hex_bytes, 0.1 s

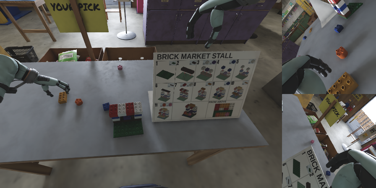R 168 149 331, 0 100 0, -49 0 87, 52, tips 13 7 104, 18 71 105, 3 71 105. L -401 445 371, 0 100 0, -94 0 -34, 59, tips 12 -3 105, 18 -75 105, 3 -75 105. Base. Camera 1270, 1 77 64, 100 -2 0

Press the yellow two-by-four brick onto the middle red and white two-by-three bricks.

8008008008008008005B48008008008008008008008008007FD80283780080080049380080080080081B800800814806800800800
